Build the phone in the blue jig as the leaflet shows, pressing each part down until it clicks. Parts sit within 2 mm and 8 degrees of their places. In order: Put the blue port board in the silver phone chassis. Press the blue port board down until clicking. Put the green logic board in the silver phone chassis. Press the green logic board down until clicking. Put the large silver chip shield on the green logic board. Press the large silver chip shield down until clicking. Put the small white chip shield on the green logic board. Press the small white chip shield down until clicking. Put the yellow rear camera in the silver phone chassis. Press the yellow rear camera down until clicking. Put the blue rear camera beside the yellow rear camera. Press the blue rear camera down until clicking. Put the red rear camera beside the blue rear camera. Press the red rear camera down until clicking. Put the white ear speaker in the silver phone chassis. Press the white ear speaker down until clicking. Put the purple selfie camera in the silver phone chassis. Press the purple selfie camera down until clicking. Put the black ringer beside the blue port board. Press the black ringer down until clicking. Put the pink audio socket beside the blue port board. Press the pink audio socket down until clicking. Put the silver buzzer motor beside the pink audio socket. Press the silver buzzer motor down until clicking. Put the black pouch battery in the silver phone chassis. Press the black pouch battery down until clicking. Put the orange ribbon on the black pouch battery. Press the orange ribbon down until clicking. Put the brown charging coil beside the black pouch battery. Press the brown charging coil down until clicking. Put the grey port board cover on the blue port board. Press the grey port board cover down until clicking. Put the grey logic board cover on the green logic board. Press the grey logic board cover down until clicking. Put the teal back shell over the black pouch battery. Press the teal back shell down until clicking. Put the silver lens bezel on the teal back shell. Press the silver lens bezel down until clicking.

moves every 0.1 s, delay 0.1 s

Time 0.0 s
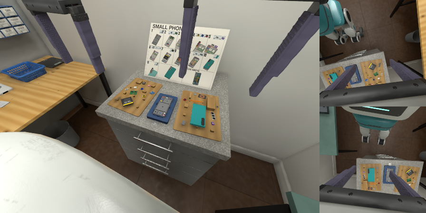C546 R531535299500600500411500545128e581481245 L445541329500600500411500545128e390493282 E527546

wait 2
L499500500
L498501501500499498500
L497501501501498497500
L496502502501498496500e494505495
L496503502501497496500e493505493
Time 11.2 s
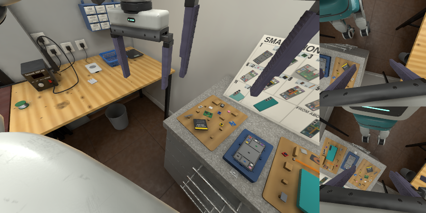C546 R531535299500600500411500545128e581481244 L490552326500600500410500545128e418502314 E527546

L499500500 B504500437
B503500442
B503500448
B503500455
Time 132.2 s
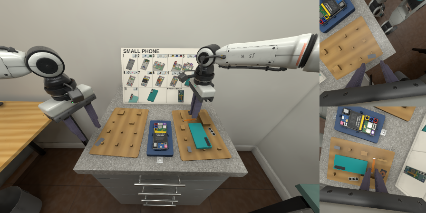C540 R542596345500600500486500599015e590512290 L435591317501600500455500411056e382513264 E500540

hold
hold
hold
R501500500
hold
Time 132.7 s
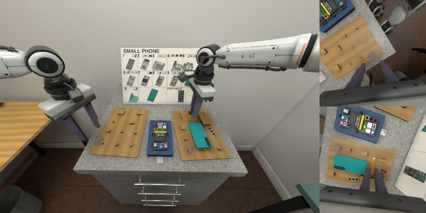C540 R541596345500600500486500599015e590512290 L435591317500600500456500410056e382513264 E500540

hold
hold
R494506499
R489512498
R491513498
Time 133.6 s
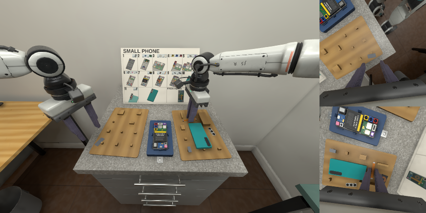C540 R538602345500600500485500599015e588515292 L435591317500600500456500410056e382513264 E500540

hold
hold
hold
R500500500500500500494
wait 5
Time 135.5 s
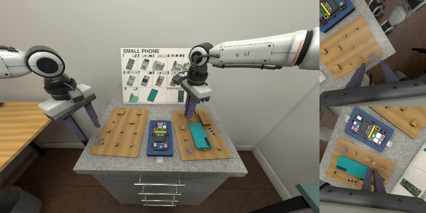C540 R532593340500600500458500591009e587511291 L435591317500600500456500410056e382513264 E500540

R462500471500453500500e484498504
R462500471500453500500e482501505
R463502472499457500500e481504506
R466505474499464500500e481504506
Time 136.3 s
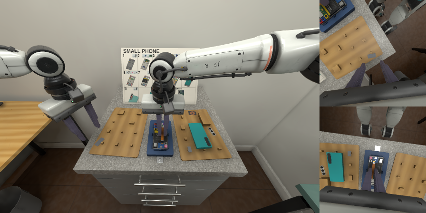C540 R505596319500600500400500502009e574512294 L435591317500600500456500410056e383512264 E500540

hold
R500500500
hold
R500501500
R500502500
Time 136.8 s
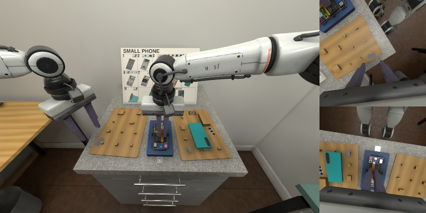C540 R504597319500600500400500501009e574512295 L435591317500600500456500410056e382513264 E500540

R501503500
R501504500
R500504500
R500503500
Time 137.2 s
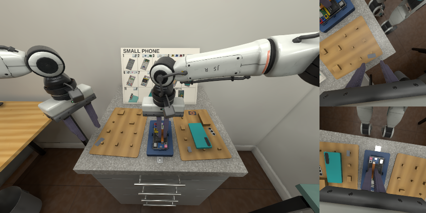C540 R505598319500600500400500501009e574513295 L435591317500600500456500410056e382513264 E500540

R500502500
hold
hold
R500500500500500500504
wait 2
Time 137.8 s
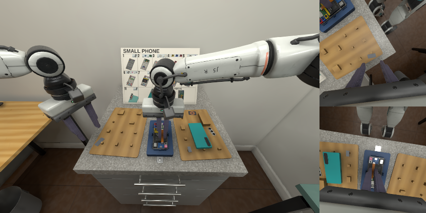C540 R505599319500600500400500501009e574513295 L435591317500600500456500410056e382513264 E500540

hold
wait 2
R500497500
R499495500500499500500
R494496500
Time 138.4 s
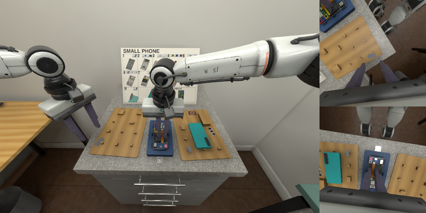C540 R505598319500600500400500501013e574513295 L435591317500600500456500410056e382513264 E500540

R490500500
R493502500
R497503500
R499507500
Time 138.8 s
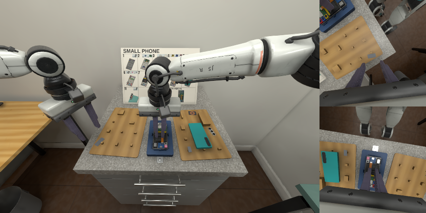C540 R502598319500600500400500500013e571513295 L435591317500600500456500410056e383513264 E500540

R500511500
R500513500
R501517500
R501517500499500500500
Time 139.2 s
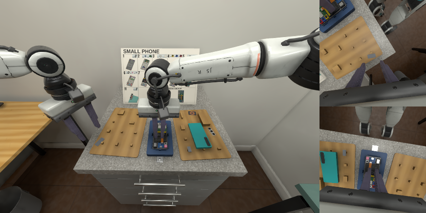C540 R501599319500600501400500501013e571514296 L435591317500600500456500410056e382513265 E500540

R501516500
R501509500
R501502500
R500498500
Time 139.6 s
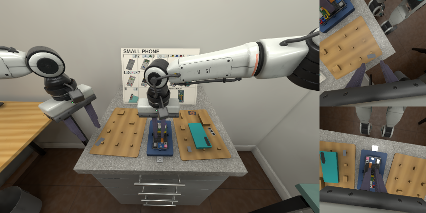C540 R501599319501600500400501501013e570514296 L435591317500600500456500410056e382513265 E500540

R500495500
hold
hold
hold
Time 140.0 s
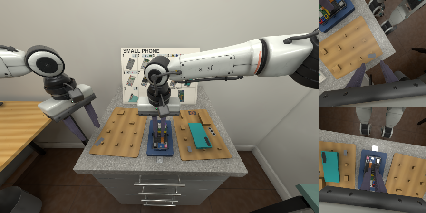C540 R501597319500600500400500501013e571514295 L435591317500600500456500410056e382512264 E500540

R513493511500510500519 L517501504500498498460
R526488522500522500500e516490494 L535503508501495494460
R536491530500533500500e519492494 L548503510501492491460
R540495533500541500500e520498495 L554502511501490489500
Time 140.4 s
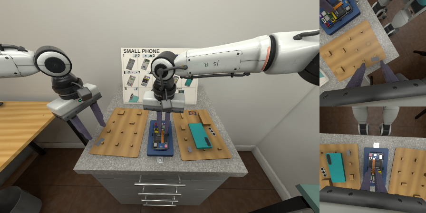C540 R507595323500600500401500517013e575512294 L442591319504600501459502409056e385512268 E500540

R541498534500544500500e518500496 L558502513501489487461
R540499533500545500500e513501497 L558502512500488485500
R539500533500545499500e510503498 L558501512500487484500
R539501533500545499500e507503499 L557501512499487484500
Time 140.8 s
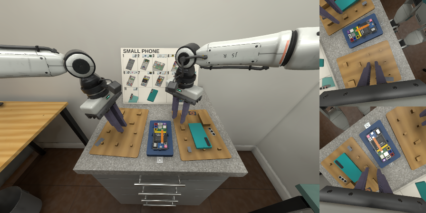C540 R525593338500600499433500574032e582511292 L467592324522598503476509403010e394512277 E500540

R540502533501543500500e505504501 L558501513498487484500
R538504532501539500500e503506501 L558502513498488483500
R530506525500528500500 L558502513497489484500
R520506517500517499500 L556502512497489485500
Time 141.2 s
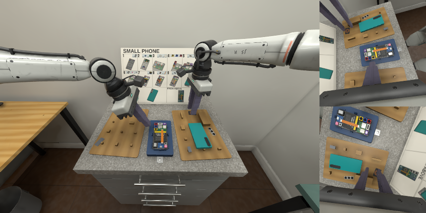C540 R542594353500600499493501600032e585514292 L493593329543590507497509400000e402516285 E500540

R510504508501508499500 L554505512497490486500e524513516
L549508511497492488500e525514515
R500500500 L537509508498494491500e519514511
L524509506499497494500e513511507
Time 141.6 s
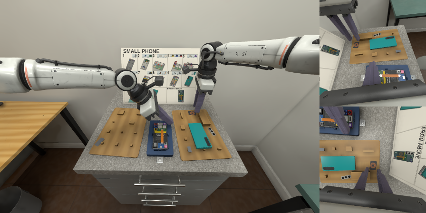C540 R548596357500600500509500600032e585516293 L517595335559580509513502401000e414523292 E500540

R499500500500500500500 L512510503500499497500
L503512501
L500511500
L499510500
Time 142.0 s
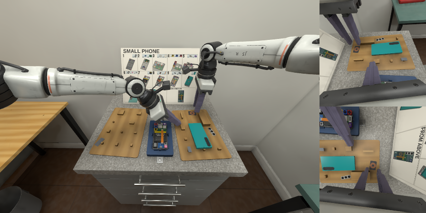C540 R548596357500600500509500600032e585516293 L524600336563577510516500401000e418527295 E500540

L500508500
L499510500
hold
L499510500499500501500
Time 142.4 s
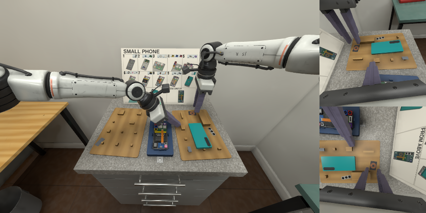C540 R548596358500600500509500600032e585516294 L524602337564576511516501401000e418528295 E500540

hold
hold
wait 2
R500501502
hold
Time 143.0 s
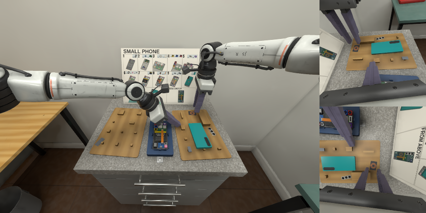C540 R548596358500600500509500600032e585516294 L524602337564576511516500401000e417529295 E500540

hold
R501501501
hold
R500502501
R494508502
R490514502
R493514502
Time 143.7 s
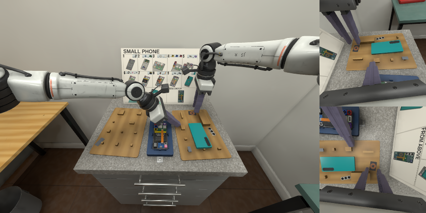C540 R547597358500600500509500600032e584517294 L524602337564576511516500401000e417529295 E500540

R498512501
R500509501
R500507501
R500505501
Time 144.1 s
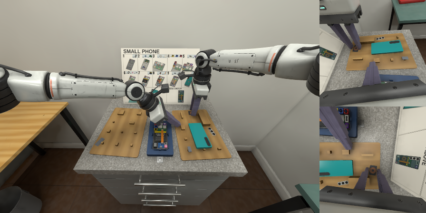C540 R545602358500600500509500600032e583519295 L524602337564576511516500401000e417529295 E500540

R500505501
hold
hold
R501502501500496500500
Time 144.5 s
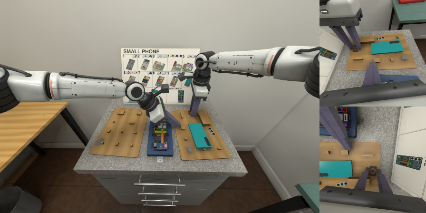C540 R545604358500600500509500600032e582520296 L524602337564576511516500401000e417529295 E500540

R501501501500492500500
R501501501500491500500
R501501501500491500500
R500501502
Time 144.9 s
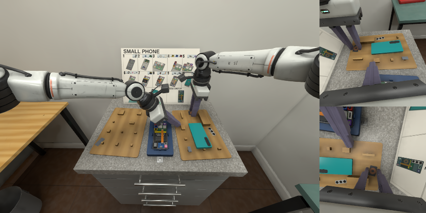C540 R545604358500600500500500600032e583520296 L524602337564576511516500401000e417529295 E500540

R500501504
R499501508
R499501511
R500501512
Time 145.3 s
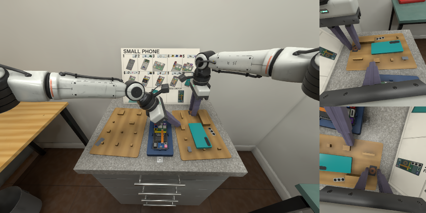C540 R545604360500600500495500600032e581521296 L524602337564576511516500401000e417529295 E500540

R500501512
R499501509
R500501505
R501500503 L499504500
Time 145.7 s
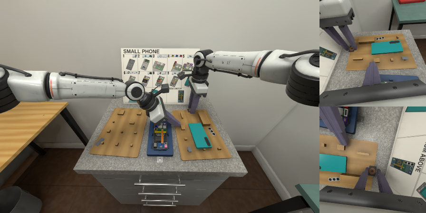C540 R545604364500600500495500600032e577524298 L524602337564576511516500401000e417529295 E500540

R500498502 L499498500
R500494501 L499492500
R500491500500497500500 L497486499
R500492504500485500500 L484485496501501503500
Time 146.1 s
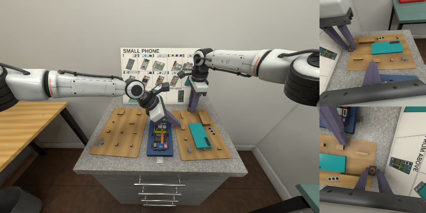C540 R544602364500600500495500600032e576524297 L523600336564577510516500401000e417527295 E500540

R500494508500472500500 L469487493502503506500
R499496508500464500500 L454490490503506510500e475482485
R499497506500459500500 L446493488503508513500e473482482
R500497505500458500500 L443496487503509514500e475485482
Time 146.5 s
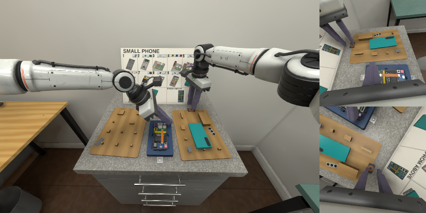C540 R544599367500600500459500591032e573525298 L511594333557582510511504401000e409521290 E500540

R500497506500458500500 L442499487503510515500e477487482
R500498506500457500500 L442499487502511516500e480488482
R499498506501457500500 L442499487501511517500e483490483
R499496506501458500500 L442499487501512517500e484491483
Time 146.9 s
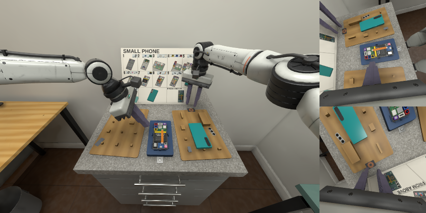C540 R544598370500600499412500547032e569527299 L485593327539592507495510401000e398515281 E500540

R500496506500461499500 L442499487501512516500e484492483
R500498504500475499500 L442499487500511516500e483494482
L441499487499511515500e484496482
L444499488498510514500e484499482
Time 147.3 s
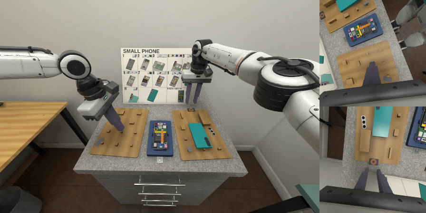C540 R544597372500600500400500496032e564529299 L460592321517598504476508403000e390512273 E500540

R500500500 L449499489498509512500e485501483
L460498491499507509500e488501485
L473498494499504506500e492500490
L487500497
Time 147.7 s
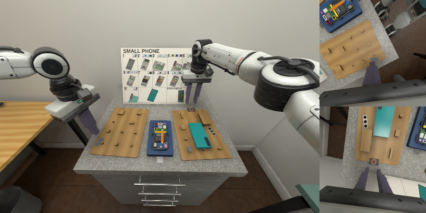C540 R544596372500600500400500495032e564529299 L438591317501600501462502407000e383512265 E500540

hold
hold
hold
hold
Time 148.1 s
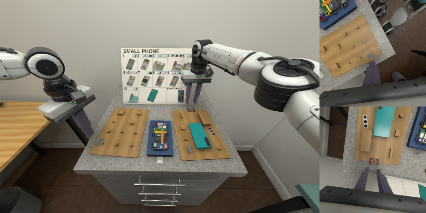C540 R544597372500600500400500495032e564529299 L435591316499600500461500408000e382512264 E500540

L500500500
hold
R500499499
hold
R500500500
hold
